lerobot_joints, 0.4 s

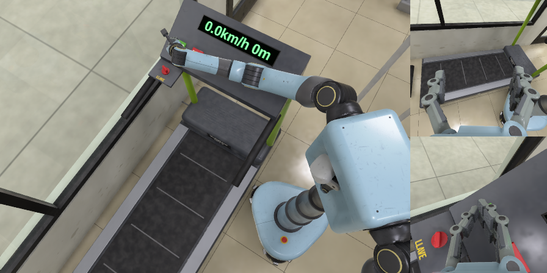R joints 39 44 46 -13 -64 -135, 491 -830 981, 10 -80 -60, -91 -31 26, 0. L joints 29 32 60 87 -83 103, 572 338 929, 36 -79 -50, -88 -46 10, 104. Torso joints 653. Camera 479 137 2213, -3 -36 -93, -98 21 -5
{"right_j1.pos": 38.8, "right_j2.pos": 43.9, "right_j3.pos": 45.8, "right_j4.pos": -13.4, "right_j5.pos": -64.1, "right_j6.pos": -135.3, "right_grip.pos": 0, "left_j1.pos": 28.8, "left_j2.pos": 31.6, "left_j3.pos": 59.7, "left_j4.pos": 86.9, "left_j5.pos": -83.4, "left_j6.pos": 103.2, "left_grip.pos": 100, "t1.pos": 652.8}

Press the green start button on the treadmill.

{"right_j1.pos": 40.7, "right_j2.pos": 43.8, "right_j3.pos": 39.8, "right_j4.pos": -16.5, "right_j5.pos": -61.8, "right_j6.pos": -135.5, "right_grip.pos": 0, "left_j1.pos": 28.7, "left_j2.pos": 31.7, "left_j3.pos": 59.8, "left_j4.pos": 86.9, "left_j5.pos": -83.3, "left_j6.pos": 103.3, "left_grip.pos": 100, "t1.pos": 652.8}
